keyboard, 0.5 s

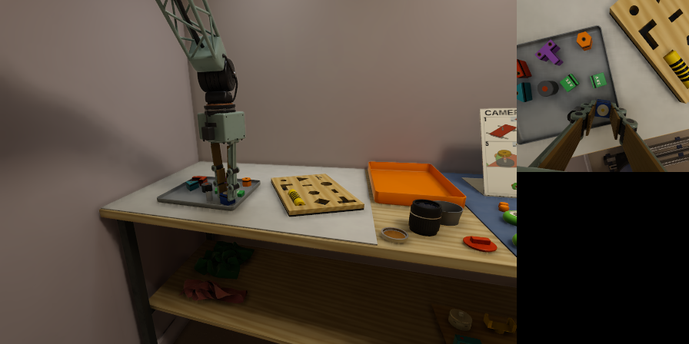R -110 283 756, 0 100 0, 75 0 -66, 33. Base. Camera 327, -1 29 96, 100 4 0

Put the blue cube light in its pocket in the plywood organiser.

> d6 r15 s1 x6
